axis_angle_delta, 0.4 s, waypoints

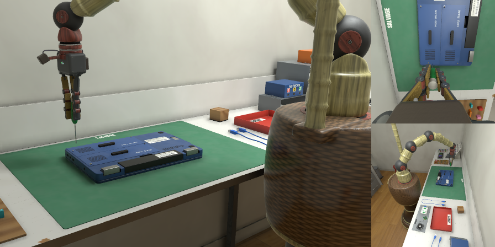R 581 509 159, -1 -1 -100, -100 -1 1, 13. Base. Camera -498 965 448, 74 -61 -27, -63 -78 2

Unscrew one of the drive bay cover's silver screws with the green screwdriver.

position: 1.6 -0.1 -1.3; rotation: 0.00 0.00 -1.00 35.1; gripper: 0.0
base: 0.0 0.0 0.0
